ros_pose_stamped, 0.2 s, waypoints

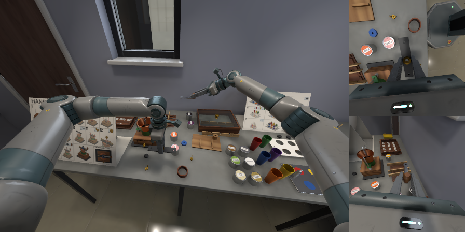R 854 -52 270, 32 76 -57, 92 -39 0, 27. L 511 113 131, 0 0 -100, -100 1 0, 32. Base. Camera 143 8 640, 78 8 -62, 10 -100 0
right_pose: {position: {x: 0.8540, y: -0.0518, z: 0.2696}, orientation: {x: -0.738, y: -0.492, z: -0.385, w: 0.255}}
right_gripper: {position: 0.0269}
left_pose: {position: {x: 0.5113, y: 0.1128, z: 0.1311}, orientation: {x: -0.702, y: 0.712, z: 0.000, w: 0.001}}
left_gripper: {position: 0.0316}
base: {forward: 0.0000, left: 0.0000, turn_left: 0.000}

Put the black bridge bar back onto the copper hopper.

right_pose: {position: {x: 0.8539, y: -0.0518, z: 0.2703}, orientation: {x: -0.738, y: -0.492, z: -0.385, w: 0.255}}
right_gripper: {position: 0.0002}
left_pose: {position: {x: 0.5179, y: 0.1183, z: 0.1752}, orientation: {x: -0.702, y: 0.712, z: 0.000, w: 0.002}}
left_gripper: {position: 0.0004}
base: {forward: 0.0000, left: -0.0001, turn_left: 0.000}
